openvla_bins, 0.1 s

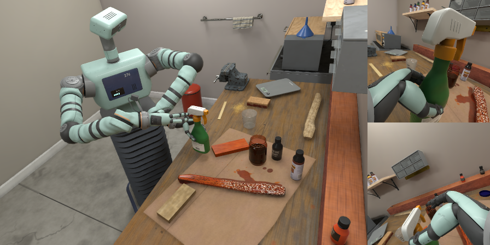R -24 -36 915, 62 -26 74, 78 26 -57, 75, tips 13 -5 104, 17 82 106, 3 83 105. L 67 56 1050, 60 76 -26, -77 46 -43, 45, tips 12 -11 105, 17 -69 106, 2 -68 105. Camera 783, -15 -81 -57

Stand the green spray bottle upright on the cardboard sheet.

128 128 128 128 128 128 236 128 128 128 128 128 128 128 128 128 138 139 121 129 127 127 98 128 128 128 128 128 128 128 128 128
